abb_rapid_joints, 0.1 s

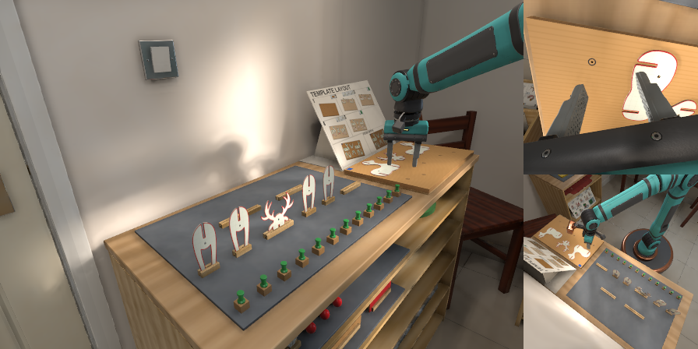R joints 18 -1 111 -3 66 35, 613 -190 66, 6 -7 -100, 79 62 0, 57. Base. Camera 47 574 377, 83 -43 -35, -48 -88 -6
MoveAbsJ [17.8,-1.1,111.1,-3.3,65.5,35.5], vmax, fine, tool0;
g_MoveTo 57.2;
Set_base [0.0,0.0,0.0];

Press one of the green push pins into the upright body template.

MoveAbsJ [13.3,-5.5,115.3,-1.6,68.8,50.3], vmax, fine, tool0;
Set_base [0.2,-0.1,0.0];
